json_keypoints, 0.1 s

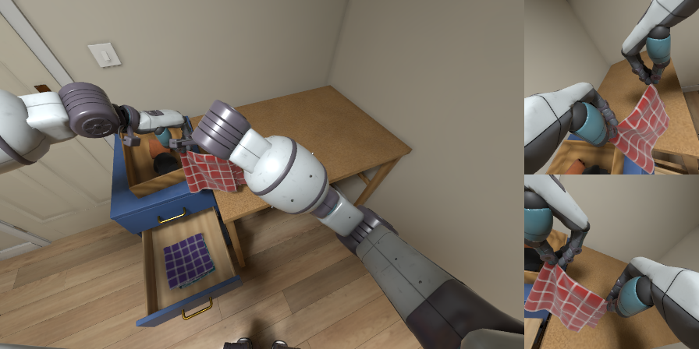R 580 121 1057, 14 0 -99, 99 4 14, 0, tips 18 53 153, 25 68 155, 6 60 154. L 598 282 1055, 11 -7 -99, -86 50 -13, 0, tips 22 -53 151, 30 -69 154, 6 -66 153. Base. Head 3 52. Camera 157 5 1492, 62 4 -78, 6 -100 0
{"right": {"points": [564.0, 120.9, 1175.9, 570.3, 120.6, 1055.7, 590.1, 121.5, 1058.4], "thumb": [18.4, 52.7, 153.1], "index": [25.4, 67.7, 155.4], "middle": [5.7, 59.7, 153.9]}, "left": {"points": [584.3, 290.0, 1173.9, 589.3, 286.7, 1053.6, 606.4, 276.8, 1056.3], "thumb": [21.8, -52.8, 151.4], "index": [30.3, -69.0, 154.4], "middle": [6.4, -65.6, 152.5]}, "base": [0.0, 0.0, 0.000], "head": [0.060, 0.901]}

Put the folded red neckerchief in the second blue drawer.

{"right": {"points": [552.1, 142.4, 1171.7, 556.3, 142.2, 1051.4, 576.0, 144.3, 1053.7], "thumb": [24.4, 79.6, 141.7], "index": [28.3, 46.4, 146.6], "middle": [6.6, 52.1, 149.6]}, "left": {"points": [561.4, 312.1, 1169.5, 564.4, 309.8, 1049.2, 582.2, 301.0, 1051.4], "thumb": [24.2, -71.5, 143.7], "index": [29.2, -53.9, 147.7], "middle": [6.7, -61.3, 150.4]}, "base": [0.0, -0.1, 0.000]}
